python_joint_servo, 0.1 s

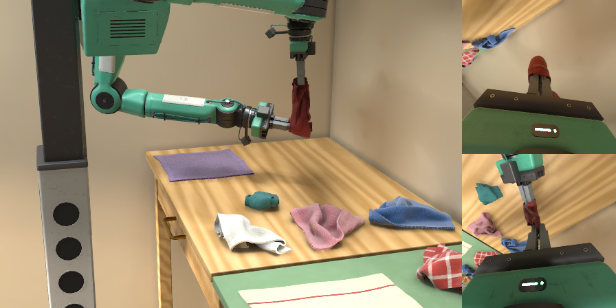R joints 81 -3 -96 71 79 -83 -76, 591 130 452, 5 -4 -100, 47 88 -2, 4. L joints -8 14 -20 98 -105 7 -95, 564 113 317, 88 -46 -14, 46 74 50, 4. Torso joints 885. Base. Camera -136 -1748 846, 25 92 -30, 97 -26 0
right.servo_j([1.407, -0.051, -1.681, 1.242, 1.383, -1.451, -1.334])
right.gripper.move(0.004)
left.servo_j([-0.138, 0.238, -0.349, 1.702, -1.840, 0.124, -1.667])
left.gripper.move(0.004)
torso.move(0.885)
base.move(0.000, 0.000, 0.000)

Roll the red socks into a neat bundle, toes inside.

right.servo_j([1.404, -0.056, -1.690, 1.233, 1.384, -1.442, -1.337])
right.gripper.move(0.003)
left.servo_j([-0.138, 0.238, -0.346, 1.708, -1.939, 0.134, -1.719])
left.gripper.move(0.002)
